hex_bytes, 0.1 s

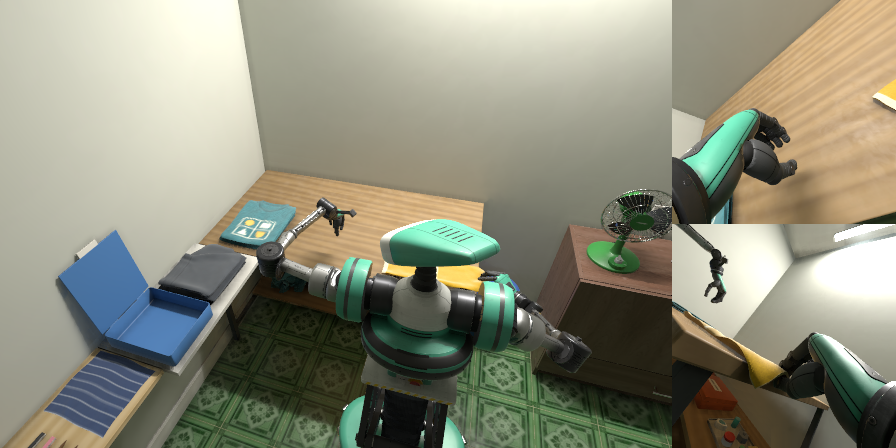R 581 1229 1171, -55 44 70, -27 -90 35, 3, tips 14 36 126, 21 54 127, 2 53 127, -12 47 122, -28 49 109. L -19 1089 1355, 0 100 0, -28 0 -96, 28, tips 15 -25 124, 21 -68 125, 4 -68 125, -12 -69 122, -28 -71 109. Base. Camera 1238, -2 61 79, 100 3 0

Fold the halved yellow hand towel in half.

8038087FB8097F87F1FFF7FC80D7FE800800800800800800800800800800800800800800800800800800B48800800800800800800800800800800800800800800800800800800
